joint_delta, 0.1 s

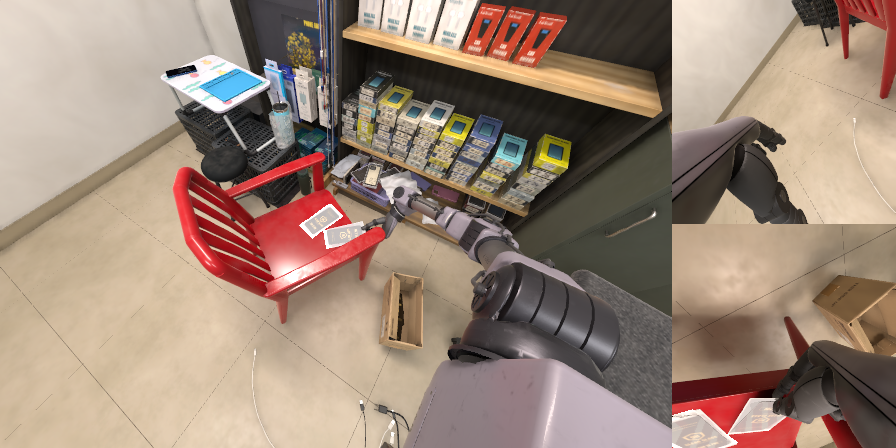R joints -6 49 63 103 -69 117, 377 -513 337, 76 61 -23, -44 22 -87, 0, tips 14 39 125, 21 52 126, 5 43 72, -11 40 63, -27 38 58. L joints -20 12 139 0 -89 1, 319 330 477, -12 19 -97, -99 4 13, 96, tips 15 12 123, 26 -105 124, 5 -106 125, -16 -106 122, -40 -102 103. Torso joints 59. Base. Head -54 59. Camera 200 -56 1157, 30 -42 -85, -81 -58 0

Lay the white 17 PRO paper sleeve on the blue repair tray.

R496519540481490537500t501506498i499495498m500500500r500500500l500500500 B500500500
